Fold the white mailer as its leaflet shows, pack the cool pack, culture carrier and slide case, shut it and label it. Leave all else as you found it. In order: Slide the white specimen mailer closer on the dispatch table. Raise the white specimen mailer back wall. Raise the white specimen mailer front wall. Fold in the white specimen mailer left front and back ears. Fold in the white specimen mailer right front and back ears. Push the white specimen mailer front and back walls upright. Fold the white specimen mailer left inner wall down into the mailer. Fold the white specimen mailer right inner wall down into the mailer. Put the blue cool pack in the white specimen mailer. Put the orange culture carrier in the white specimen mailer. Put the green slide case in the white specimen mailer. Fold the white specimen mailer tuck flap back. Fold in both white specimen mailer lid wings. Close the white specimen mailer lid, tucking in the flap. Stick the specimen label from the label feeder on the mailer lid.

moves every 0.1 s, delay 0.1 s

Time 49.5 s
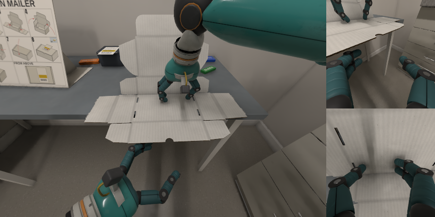C545 R515561326498597524400499496065t500457645i512538645m488541647e583506279 L500574277569528567570500428086t500552645i512449647m488449647e414536183 E500545

Ri500510504
Ri500511503
L500499502
Rt500501500i500512503
Ri500513503
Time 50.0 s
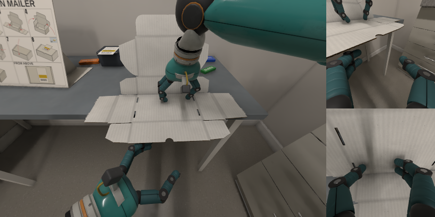C545 R515561326497597524400498496065t500458645i512538646m488541647e583506279 L500574277569528567570500428086t500552645i512449647m488449647e414536183 E500545

hold
Rt500501501i500514503
hold
R501512499i500515503
R501511499
Ri500515502
Ri500515502 L499500501
Rt500499499
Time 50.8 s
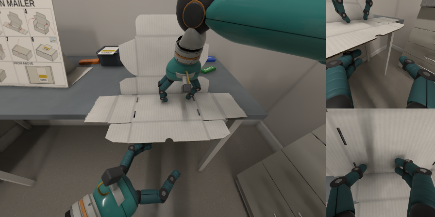C545 R515560326497597524400498496064t500459646i512540647m488541647e584506279 L500574277569528567570500428086t500552645i512449647m488449647e415536183 E500545

Ri500516501
hold
R500512499500501499500
R500513499500501500500
R499512500500500499500i500516501
hold
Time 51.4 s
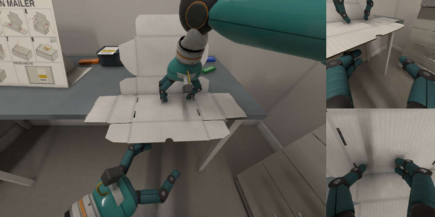C545 R516561326495597524400496496066t500458645i512541647m488541647e585506278 L499574277569528567570500428086t500552645i512449647m488449647e414536183 E500545

Rt500500501i500516500
R499512499
L501497501
Ri500511500 L502489499499499501500
Ri500510500 L503482498497499501500
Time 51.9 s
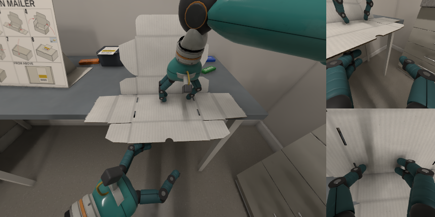C545 R516561326496597524400497496068t500458645i512545647m488541647e584506278 L500573277569528567569500428086t500552645i512449647m488449647e415536182 E500545

L502479499497499502500
Ri500508500 L501479501497499504500
L500478502496500505500
Ri500507500 L500478505496500505500i500500499
Ri500506500 L500479508496500505500
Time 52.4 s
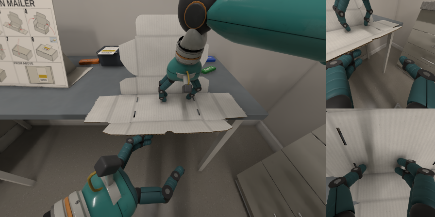C545 R516561326496597524400497496068t500458645i512545647m488541647e584506278 L501563276567535566570499429086t500552645i512449647m488449647e433535170 E500545

Ri500505500 L500481511496500505500i500499499
Rt500499501i500504501 L499483514496500506500
Ri500503501 L499485516496500505500i500497500
L500487519497500504500i500495500
Rt500500501i500502501 L500490520i500494500
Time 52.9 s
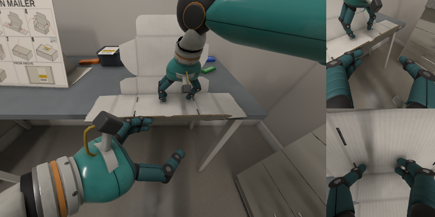C545 R515561326497597524400497497068t500458646i512545647m488541647e584506279 L500553281563547562571499429085t500552645i512452646m488449647e446538174 E500545

L500494521499501502500i500494500
Ri500501501 L500498522498501502500i500493500e495510530
L500501523498500503500i500493500e489510532
Ri500500501 L499504523498500503500i500493500
Rt500501500i500500501 L500507522498500502500
